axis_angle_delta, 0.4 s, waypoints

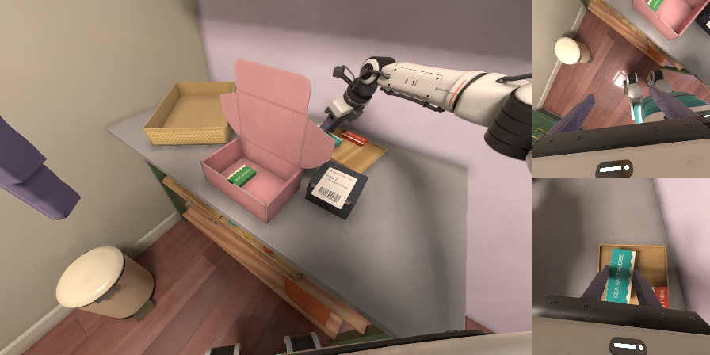R 714 -286 40, 37 18 -91, 46 -89 1, 54. L 260 220 311, 0 0 -100, 0 -100 0, 128. Base. Camera 150 -9 436, 68 -8 -73, -11 -99 0

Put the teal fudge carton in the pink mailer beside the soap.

right position: -5.6 0.4 10.3; rotation: -0.07 -0.01 -1.00 8.5; gripper: 5.2
left position: 0.0 0.0 0.0
base: 0.0 0.0 0.0
